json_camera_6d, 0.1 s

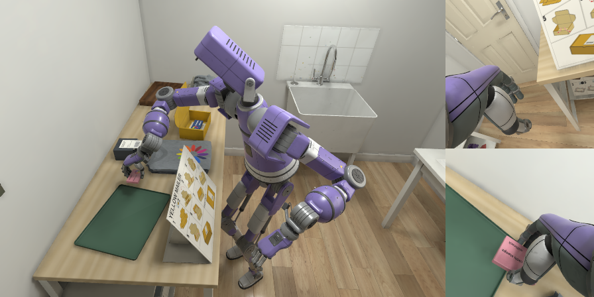R -417 129 1281, -3 80 60, -99 -9 7, 50, tips 15 15 124, 21 79 125, 4 80 125, -13 80 122. L 143 387 947, -10 82 56, 89 -17 42, 41, tips 15 -19 124, 21 -75 125, 4 -75 125, -12 -75 122. Base. Camera 1796, 3 -80 -60
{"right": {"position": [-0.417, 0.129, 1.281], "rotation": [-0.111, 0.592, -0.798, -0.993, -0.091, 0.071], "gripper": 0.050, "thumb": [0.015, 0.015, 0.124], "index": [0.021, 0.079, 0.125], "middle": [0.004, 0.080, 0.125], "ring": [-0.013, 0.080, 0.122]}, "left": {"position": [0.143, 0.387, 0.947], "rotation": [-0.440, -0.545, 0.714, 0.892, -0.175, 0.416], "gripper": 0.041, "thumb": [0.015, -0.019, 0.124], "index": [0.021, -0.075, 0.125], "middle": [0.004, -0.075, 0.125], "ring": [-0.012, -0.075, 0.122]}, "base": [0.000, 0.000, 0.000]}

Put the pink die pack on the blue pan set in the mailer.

{"right": {"position": [-0.417, 0.129, 1.282], "rotation": [-0.113, 0.592, -0.798, -0.993, -0.091, 0.073], "gripper": 0.035, "thumb": [0.015, 0.037, 0.120], "index": [0.020, 0.066, 0.123], "middle": [0.004, 0.074, 0.124], "ring": [-0.013, 0.077, 0.121]}, "left": {"position": [0.143, 0.387, 0.947], "rotation": [-0.439, -0.544, 0.715, 0.893, -0.175, 0.414], "gripper": 0.041, "thumb": [0.015, -0.019, 0.124], "index": [0.021, -0.075, 0.125], "middle": [0.004, -0.074, 0.125], "ring": [-0.013, -0.076, 0.122]}, "base": [-0.001, 0.000, -0.002]}
